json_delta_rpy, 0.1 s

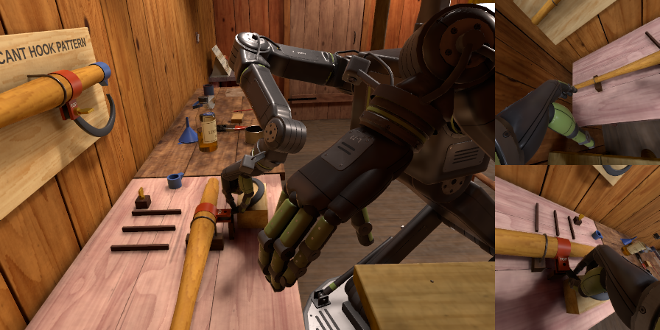R 453 -41 824, 4 -4 -100, 60 -79 6, 3, tips 18 34 124, 16 59 125, 7 44 66, -10 42 60, -22 40 54. L 461 335 995, 0 0 -100, -100 0 0, 96, tips 15 12 123, 21 -106 124, 4 -106 125, -13 -107 122, -28 -104 102. Base. Camera 609 573 1232, -26 -86 -43, -95 31 -5

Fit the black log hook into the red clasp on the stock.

{"right": {"position": {"x": -0.1, "y": 0.3, "z": -0.7}, "grip": 0.00, "thumb": {"thumb_x": -2.4, "thumb_y": -2.6, "thumb_z": 0.2}, "index": {"index_x": -0.7, "index_y": 2.5, "index_z": 0.8}, "middle": {"middle_x": -1.0, "middle_y": 0.0, "middle_z": 1.1}}}
